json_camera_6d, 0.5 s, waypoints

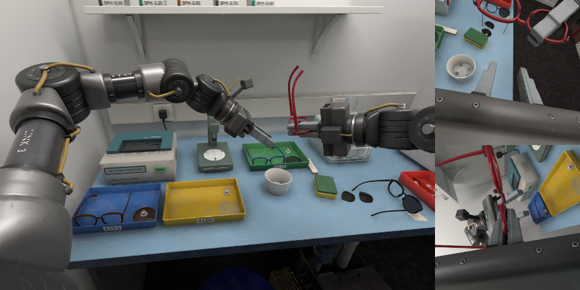R 187 -38 573, -77 -4 64, 22 92 32, 4. L 134 -15 618, 82 53 22, 0 39 -92, 36. Camera 568, 0 -86 -50
{"right": {"position": [0.187, -0.038, 0.573], "rotation": [0.604, -0.387, 0.697, 0.219, 0.921, 0.322], "gripper": 0.004}, "left": {"position": [0.134, -0.015, 0.618], "rotation": [0.579, -0.752, -0.315, -0.001, 0.386, -0.923], "gripper": 0.036}}

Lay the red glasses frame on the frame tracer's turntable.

{"right": {"position": [0.187, -0.038, 0.573], "rotation": [0.605, -0.387, 0.696, 0.219, 0.921, 0.322], "gripper": 0.000}, "left": {"position": [0.144, -0.054, 0.533], "rotation": [0.516, -0.744, -0.426, -0.216, 0.368, -0.904], "gripper": 0.036}}
